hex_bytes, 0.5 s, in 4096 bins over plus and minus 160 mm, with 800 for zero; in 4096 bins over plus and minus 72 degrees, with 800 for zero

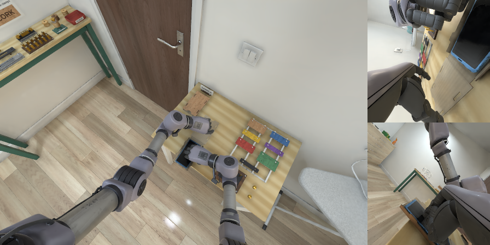R 20 829 198, -43 85 30, -82 -51 26, 0, tips 21 44 81, 21 50 125, 5 43 75, -11 40 66, -27 38 60. L 114 806 358, 37 76 54, -86 6 50, 59, tips 15 4 124, 25 -96 126, 5 -44 74, -11 -40 66, -27 -38 59. Base. Head 18 65. Camera 846, 0 91 42, 100 0 0

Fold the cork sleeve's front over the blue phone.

800800800800800800FFF8008008008008008008008008008008008008008008007EA79E8AC7FD808802652800800800800800800800800800800800800800800800800800800800800
